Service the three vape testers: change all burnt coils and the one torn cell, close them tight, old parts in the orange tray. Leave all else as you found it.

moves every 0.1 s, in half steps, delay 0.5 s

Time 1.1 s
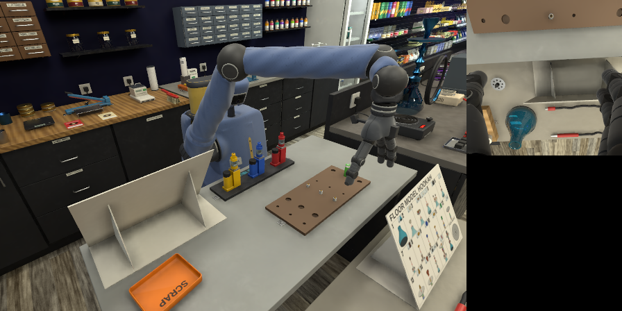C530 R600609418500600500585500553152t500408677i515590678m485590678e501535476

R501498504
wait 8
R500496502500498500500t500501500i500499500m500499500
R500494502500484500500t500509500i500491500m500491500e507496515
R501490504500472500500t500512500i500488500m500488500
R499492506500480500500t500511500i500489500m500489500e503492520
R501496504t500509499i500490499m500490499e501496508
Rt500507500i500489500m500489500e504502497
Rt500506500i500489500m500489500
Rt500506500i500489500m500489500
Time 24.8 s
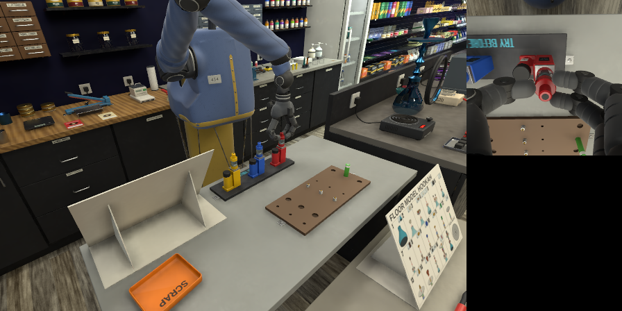C530 R551626516501600500564499577018t500478658i515518660m485518660e474480466

R499498504498404500500
R499498506498402500500e507478519
R499498504500402500500
R499498504500404500500e507480517
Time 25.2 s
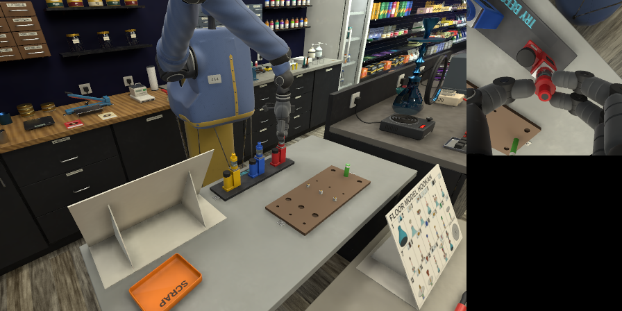C530 R551626517501600500506500600018t500478659i515518660m485517660e475476470

R499498504498404500500
R499498504498402500500e508480521
R499498504500402500500
R498498502500404500500e503482518
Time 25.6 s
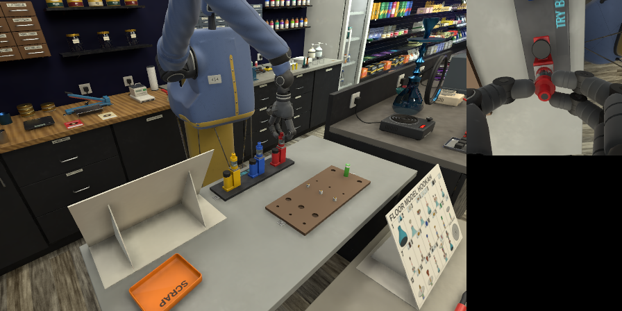C530 R551626517500600500431500572018t500477659i515518660m485517660e476471474

R498498502500402500500
R498498502500404500500e508480521
R498498502500402500500
R498498502500402498500e505482519
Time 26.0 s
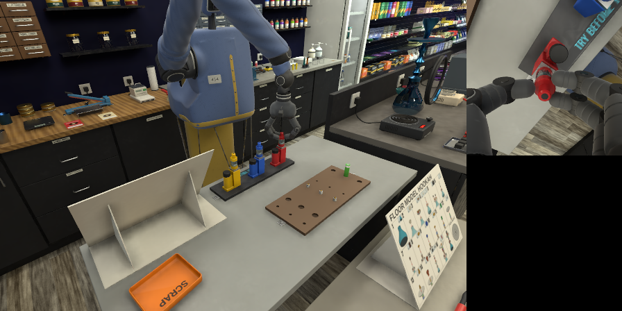C530 R551626517500600500402500517018t500477659i515518660m485517660e478467478

R500498502500404498500
R500498502500402500500e508482521
R500498502500404500500
R500498502500404500500e508484523
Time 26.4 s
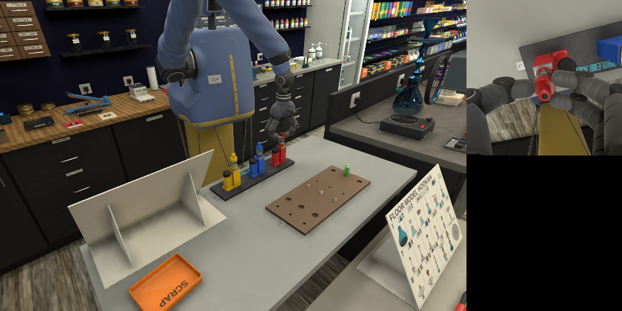C530 R551626517500600500415500447018t500477659i515518660m485517660e480462484

R500498502500402500500
R500498502500410500500e508486521
R500498502500422500500
R501498504500440500500t500504498i500497498m500497498
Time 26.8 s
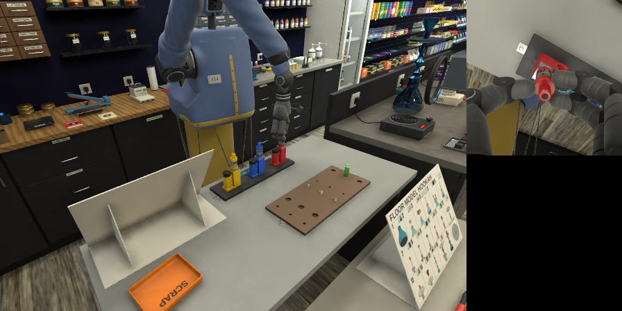C530 R551626517500600499472499404018t500478659i515518660m485517660e482458489

R501498504500464500500t500501500i500499500m500499500
R500498502500494500500t500498500i500501500m500501500
R502498502500528500500t500497500i500503500m500503500e499506492
R503498504500556500500t500496500i500504500m500504500
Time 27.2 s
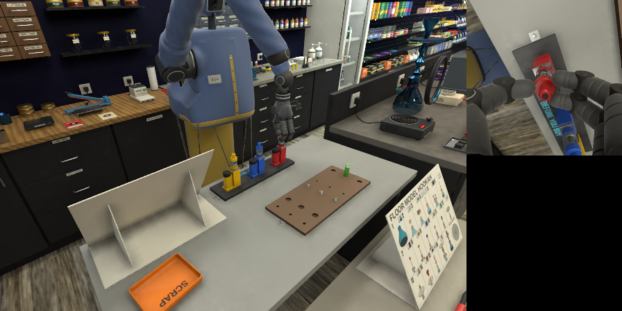C530 R550626517501600499542499409018t500478659i515518660m485517660e484454494

R501498504500580500500i500504500m500504500e494516475
R500498502500594500500t500499500i500503500m500504500
R500498502500596500500e491522469
R501498504500596500500t500501500e491522473
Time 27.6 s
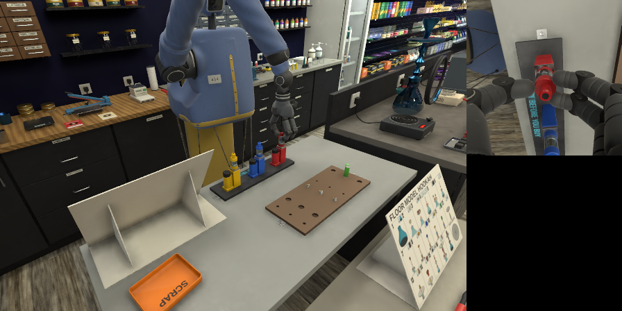C530 R551626517501600499538499408022t500475659i515520660m485519660e484454495

R501498504500596500500e492520475
R501500504500596500500
R500498502500596500500e491522473
R500498502500596500500
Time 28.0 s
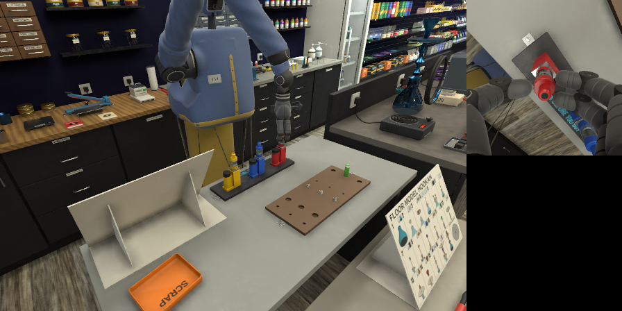C530 R551626517501600499480500402027t500473659i515523660m485523660e482457489

R503498504500598500500e494524475
R500500502500598500500
R500498502500596500500e492522477
R501498504500596500500
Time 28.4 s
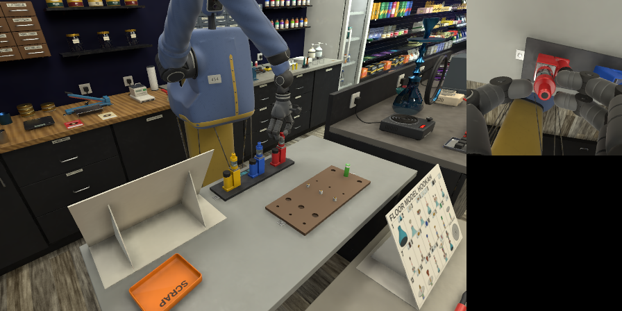C530 R550626517500600500420500440027t500474659i515524660m485524660e480461484

R501498504500596500500e495522481
R500500502500596500500
R502498502500596500500
R500498502500598502500e497522480
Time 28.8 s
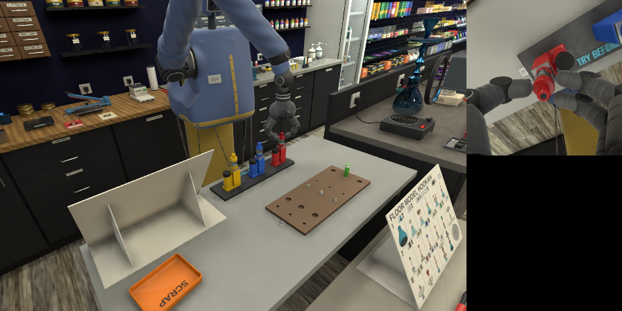C530 R550626517501600500400501509027t500474659i515524660m485524660e478466479

R501498504500598502500
R503498504498596500500
R500500502498596500500e495524483
R501500504500596500500
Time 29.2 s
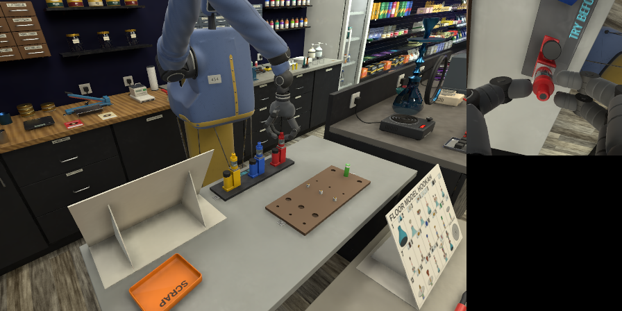C530 R551626517501600500431501573027t500474659i515524660m485524660e476471474

R501498504500596500500e495522483
R500498502500596500500
R500498502500596500500e495524483
R501500504500598500500
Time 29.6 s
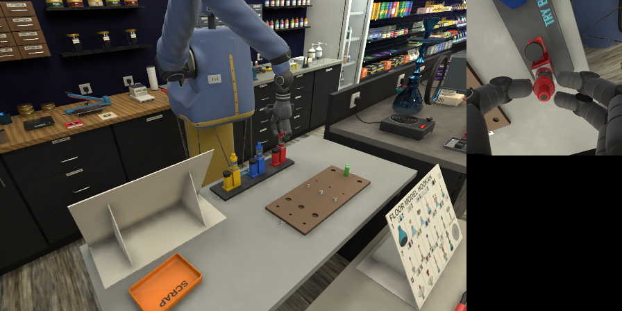C530 R550626517500600500507500600027t500474659i515524660m485524660e475475470

R503498504500596500500e495522485
R503498504500596500500
R500498502500596500500e495524485
R500498502500586500500
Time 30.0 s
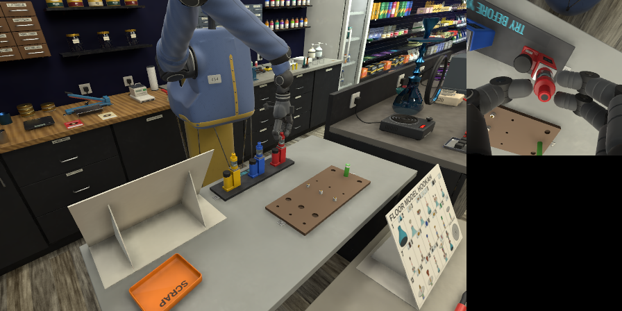C530 R550626517501600500571500570027t500474659i515524660m485524660e474480467

R500498502500572500500t500503500i500497500m500497500
R500498502500550500500t500506500i500495500m500495500e497514492
R501498504500528500500i500495500m500495500
R501498504498512500500t500499500i500495500m500495500
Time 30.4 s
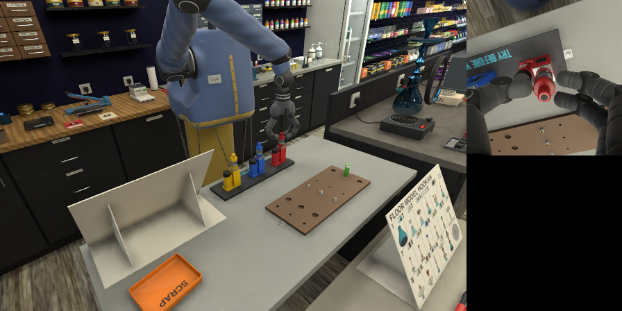C530 R551626517500600500599500515027t500474659i515524660m485524660e473484463

Ri500499500m500495500
R503498504t500501498i500499499m500499499
Rt500505497i500497498m500498498
R501498504500498500500t500506497
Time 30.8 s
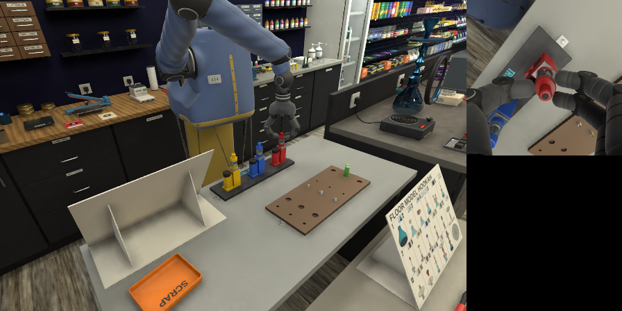C530 R550626517501600500597499474019t500478659i515520661m485520660e472487462

R501498504500480500500t500504499
R501498504500458500500t500504499
R501498504500434500500t500504498i500496498m500497498e501486508
R501498504500414500500t500505498m500496498
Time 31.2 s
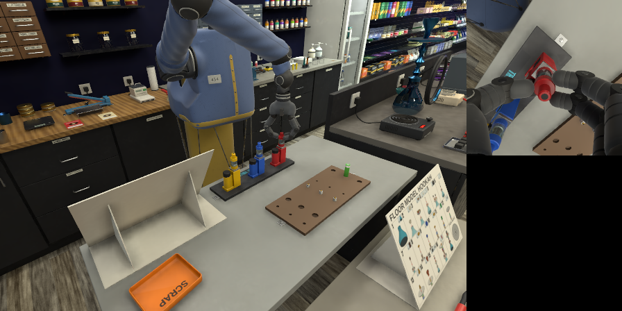C530 R551626517500600499597499474019t500477658i515519660m485518660e473487462

R501498504500406500500t500506497i500495498e502480514
R501496504500402500500m500495498
R501496504498402500500
R501498504498402500500t500507497i500494497m500494497e507480515
